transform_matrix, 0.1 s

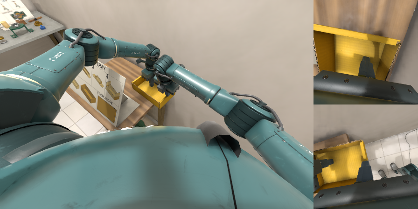R 482 120 69, 22 -7 -97, -34 -94 -1, 0. L 557 246 15, -5 3 -100, 92 -39 -6, 0. Base. Head 22 56. Camera 90 25 555, 52 21 -83, 37 -93 0
right matrix: 0.914 -0.340 0.220 0.482 -0.333 -0.940 -0.071 0.120 0.231 -0.008 -0.973 0.069; gripper: 0.000
left matrix: 0.393 0.918 -0.052 0.557 0.919 -0.393 0.025 0.246 0.003 -0.058 -0.998 0.015; gripper: 0.000
base: 0.000 0.000 0.000
head: 0.381 0.979

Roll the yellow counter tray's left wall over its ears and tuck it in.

right matrix: 0.921 -0.320 0.221 0.481 -0.312 -0.947 -0.072 0.114 0.232 -0.003 -0.973 0.083
left matrix: 0.395 0.916 -0.067 0.555 0.919 -0.394 0.026 0.246 -0.002 -0.071 -0.997 0.005
